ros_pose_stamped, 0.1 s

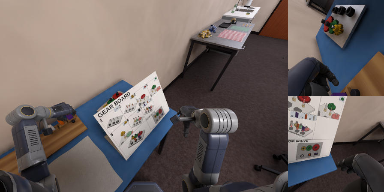R 387 -181 1010, 0 0 -100, 100 0 0, 96, tips 15 -12 123, 21 106 124, 4 106 125, -13 107 122, -28 104 102. L 486 452 912, 25 26 -93, -73 68 0, 17, tips 15 -24 124, 15 -69 125, 6 -43 75, -10 -40 66, -21 -39 60. Base. Head 0 46. Camera 113 1 1478, 70 0 -72, 0 -100 0
right_pose: {position: {x: 0.3868, y: -0.1813, z: 1.0102}, orientation: {x: -0.707, y: -0.707, z: 0.001, w: 0.000}}
right_gripper: {position: 0.0960}
right_thumb: {thumb_x: 0.0150, thumb_y: -0.0120, thumb_z: 0.1231}
right_index: {index_x: 0.0211, index_y: 0.1056, index_z: 0.1242}
right_middle: {middle_x: 0.0039, middle_y: 0.1063, middle_z: 0.1253}
right_ring: {ring_x: -0.0125, ring_y: 0.1067, ring_z: 0.1216}
right_little: {little_x: -0.0281, little_y: 0.1043, little_z: 0.1022}
left_pose: {position: {x: 0.4861, y: 0.4523, z: 0.9125}, orientation: {x: -0.393, y: 0.901, z: 0.072, w: 0.169}}
left_gripper: {position: 0.0174}
left_thumb: {thumb_x: 0.0149, thumb_y: -0.0238, thumb_z: 0.1241}
left_index: {index_x: 0.0154, index_y: -0.0691, index_z: 0.1249}
left_middle: {middle_x: 0.0062, middle_y: -0.0433, middle_z: 0.0745}
left_ring: {ring_x: -0.0098, ring_y: -0.0400, ring_z: 0.0663}
left_little: {little_x: -0.0210, little_y: -0.0392, little_z: 0.0595}
base: {forward: 0.0000, left: 0.0000, turn_left: 0.000}
head: {pan: 0.002, tilt: 0.799}

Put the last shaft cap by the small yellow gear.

right_pose: {position: {x: 0.3868, y: -0.1812, z: 1.0103}, orientation: {x: -0.707, y: -0.707, z: 0.001, w: 0.000}}
left_pose: {position: {x: 0.4870, y: 0.4519, z: 0.8970}, orientation: {x: -0.393, y: 0.901, z: 0.072, w: 0.169}}
left_gripper: {position: 0.0175}
left_thumb: {thumb_x: 0.0151, thumb_y: -0.0237, thumb_z: 0.1240}
left_index: {index_x: 0.0153, index_y: -0.0685, index_z: 0.1250}
left_middle: {middle_x: 0.0062, middle_y: -0.0438, middle_z: 0.0744}
left_ring: {ring_x: -0.0099, ring_y: -0.0401, ring_z: 0.0661}
left_little: {little_x: -0.0213, little_y: -0.0396, little_z: 0.0592}
